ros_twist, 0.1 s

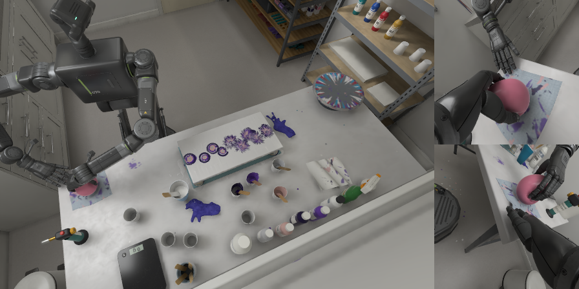R 338 -366 -14, 3 2 -100, 51 86 4, 29, tips 56 104 74, 26 143 97, 4 154 101, -17 145 98, -40 123 85. L 445 -182 54, 0 -1 -100, 23 97 -1, 72, tips 16 -2 125, 21 -89 125, 4 -89 125, -12 -86 122, -28 -85 109. Base. Camera 890 395 1097, -46 9 -89, 19 98 0

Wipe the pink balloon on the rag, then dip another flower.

right_twist: {linear: {x: 0.000, y: 0.000, z: 0.000}, angular: {x: 0.00, y: 0.00, z: 0.00}}
right_gripper: {position: 0.014}
right_thumb: {thumb_x: 0.000, thumb_y: 0.000, thumb_z: 0.000}
right_index: {index_x: 0.000, index_y: 0.000, index_z: 0.000}
right_middle: {middle_x: 0.000, middle_y: 0.000, middle_z: 0.000}
right_ring: {ring_x: 0.000, ring_y: 0.000, ring_z: 0.000}
right_little: {little_x: 0.000, little_y: 0.000, little_z: 0.000}
left_twist: {linear: {x: 0.063, y: 0.136, z: 0.081}, angular: {x: 0.00, y: 0.00, z: 0.00}}
left_gripper: {position: 0.057}
left_thumb: {thumb_x: 0.000, thumb_y: 0.000, thumb_z: 0.000}
left_index: {index_x: 0.000, index_y: 0.000, index_z: 0.000}
left_middle: {middle_x: 0.000, middle_y: 0.000, middle_z: 0.000}
left_ring: {ring_x: 0.000, ring_y: 0.000, ring_z: 0.000}
left_little: {little_x: 0.000, little_y: 0.000, little_z: 0.000}
cmd_vel: {linear: {x: 0.000, y: 0.000}, angular: {z: 0.00}}
